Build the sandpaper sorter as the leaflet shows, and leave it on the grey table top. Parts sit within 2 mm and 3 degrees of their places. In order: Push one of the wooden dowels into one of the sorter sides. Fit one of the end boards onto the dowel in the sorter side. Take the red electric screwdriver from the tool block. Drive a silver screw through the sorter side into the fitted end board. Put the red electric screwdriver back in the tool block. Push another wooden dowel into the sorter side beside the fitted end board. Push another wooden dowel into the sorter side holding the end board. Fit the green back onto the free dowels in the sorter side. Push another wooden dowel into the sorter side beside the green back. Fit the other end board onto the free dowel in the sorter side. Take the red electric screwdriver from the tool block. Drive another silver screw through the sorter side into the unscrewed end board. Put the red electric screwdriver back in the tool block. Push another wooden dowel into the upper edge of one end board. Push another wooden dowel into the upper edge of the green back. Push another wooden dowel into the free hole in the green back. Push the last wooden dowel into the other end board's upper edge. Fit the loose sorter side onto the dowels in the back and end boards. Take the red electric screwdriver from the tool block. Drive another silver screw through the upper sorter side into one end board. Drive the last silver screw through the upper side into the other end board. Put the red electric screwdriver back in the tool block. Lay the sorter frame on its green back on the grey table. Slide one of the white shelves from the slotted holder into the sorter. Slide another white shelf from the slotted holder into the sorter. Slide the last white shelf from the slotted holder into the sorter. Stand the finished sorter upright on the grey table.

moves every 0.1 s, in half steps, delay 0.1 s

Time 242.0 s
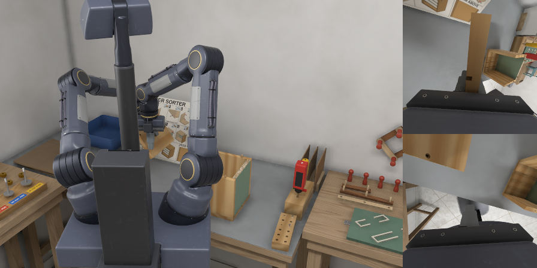C526 R457690613499600500600501501000e510593568 L458702662557578473571437469015e387628614

R611452440500452498500 L620478452482502459500
R616456444498450498500 L620480448482502459500
R622462451498448498500 L618484444480500460500
R623468457498448500500 L615486440481500462500
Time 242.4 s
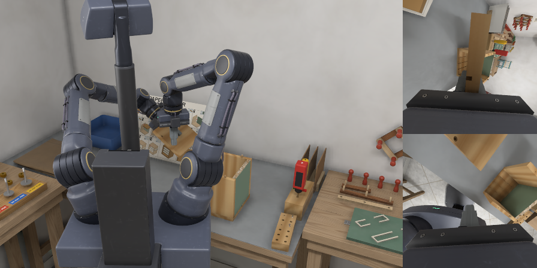C526 R482680601499600500593500537000e528593545 L484698651576554463549416478015e390636620

R625476461498450500500 L609488436483500461500
R632482467500452498500 L608490431485500461500
R632490477500454498500 L604494425485498465500
R631500487500454498500 L598498421485498467500
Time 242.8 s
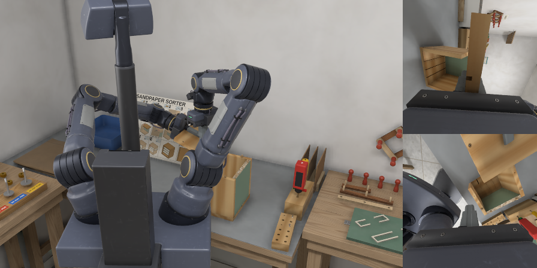C526 R509677595499600500574501567000e535598523 L507696637587526458524404489015e395649625

R629516505500456498500 L587500414485500469500
R622532522500460498500 L578506407487500471500
R592552546500466498500 L557512413490500477500
R563566559500472498500 L538518423493500485500
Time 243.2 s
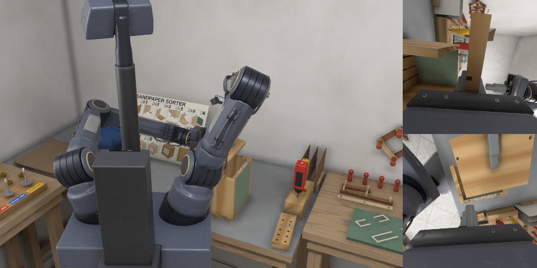C526 R534684599498600500551501586000e533596527 L524697619590504457504400499015e400666628

R532564545500484496500 L522526450497500492500
R514552521502492496500 L514530473500500496500
R502528504502498498500 L507520487
R500510498
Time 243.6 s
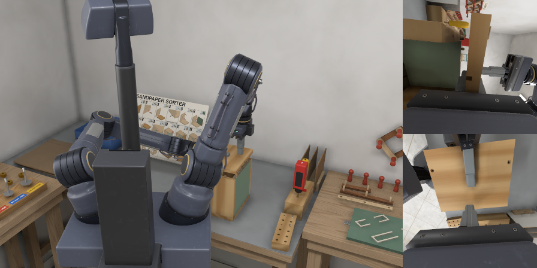C526 R538695606500600499543501590000e530593540 L528703612590500457500400500015e403675629

hold
hold
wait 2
R496498498 L496498498
R494498499
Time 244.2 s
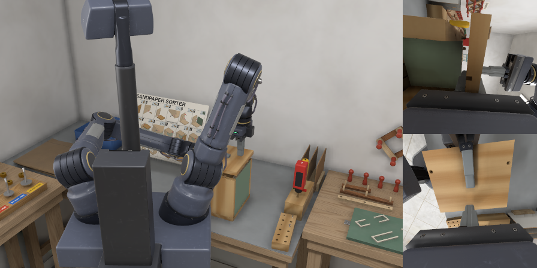C526 R538695606500600499544501590000e530593541 L528703612590500457500400500015e403675629

L496498498
hold
hold
R500512498 L493504493
R500528498 L489512489500502498500
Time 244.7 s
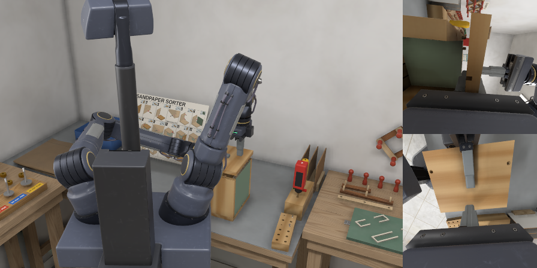C526 R538695606500600499544500590000e530593542 L528703612590500457500400500015e402675629

R498534498 L491518491
R498530496 L496516496500502500500
R500516496 L498510498
hold
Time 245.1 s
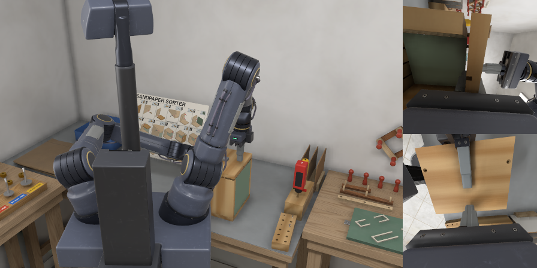C526 R538702606500600499544501590000e529593546 L527706611590499456499400501015e402678628

hold
hold
R498512498 L498510498
R498526498 L498516498
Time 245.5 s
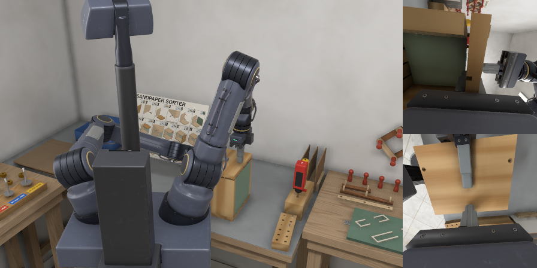C526 R538703606500600499544500590000e529593547 L527706611590498456498400501015e402678628

R498534498 L498522498
R498534498 L498522496
R498534498
hold
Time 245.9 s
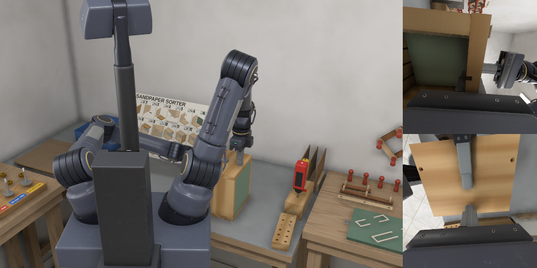C526 R538705606501600500544500590000e529593550 L527707611590500456500400500015e403678628

hold
L498518496
R498532498 L498520498
R498534498
hold
L498522498
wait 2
R500512498 L498510496
R500490496 L498500496
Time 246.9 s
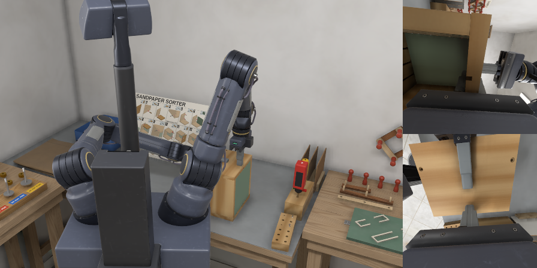C526 R538705606500600500544500590000e529593550 L527707611590500456500400500015e403678628

R506458496500506502500 L496498496
R520430494502516500500
R553432491502540500500
R585448489500564500540
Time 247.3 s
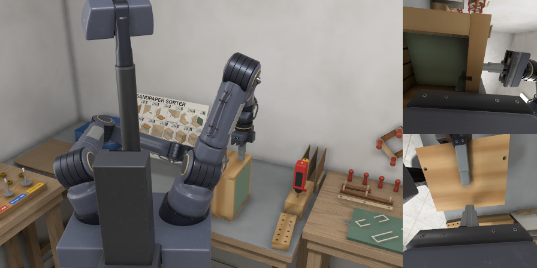C526 R542696605500600500552500586000e530594540 L527707611590500456500400500015e402678628

R595468488498576500540
R591478486498578498540
R587486487500578498540
R589488488500580498540
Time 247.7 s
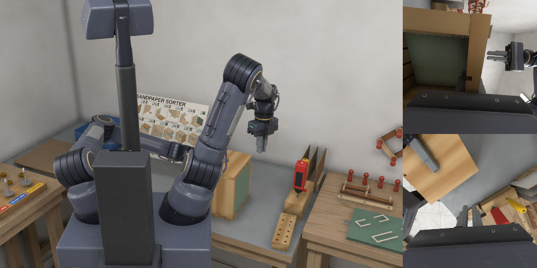C526 R562689603500600499590501545023e530593543 L527707611590500456500400500015e402678628

R591492488500580498533
R591496488500578498500
R599504488500578498500e509514580
R599514488500572500500e516524591
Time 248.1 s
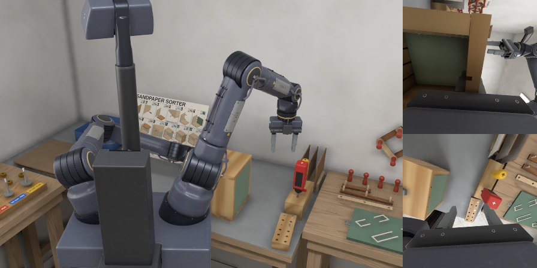C526 R585688600500600499598500479063e531595556 L527707611590500456500400500015e402678628

R569528490502548498500e518526573
R533538491502524498500e516520545
R510526495e510510523
R500508498500502500500e505504510
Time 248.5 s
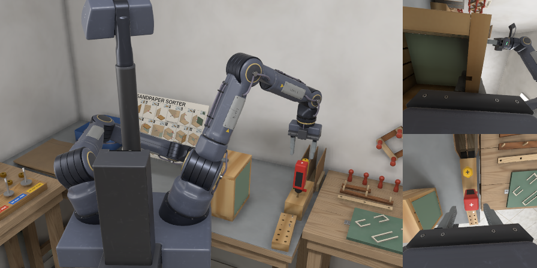C526 R596695599500600500590500456063e535599567 L527707611590500456500400500015e402678628

hold
hold
hold
hold
R496524494502498500500
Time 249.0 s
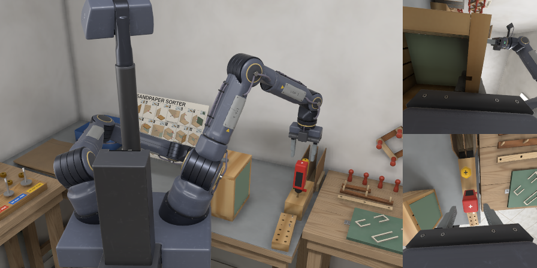C526 R596695599499600500590500456063e535599567 L527707611590500456500400500015e402678628

R493550491502498502500
R495568490
R497576494
R498574496
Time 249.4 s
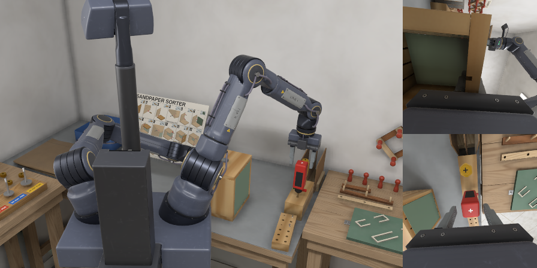C526 R595706598498600500590502456063e538603572 L527707611590500456500400500015e402678628

R498564498
R496548498
R498532498500498500460
R498514498500498500460
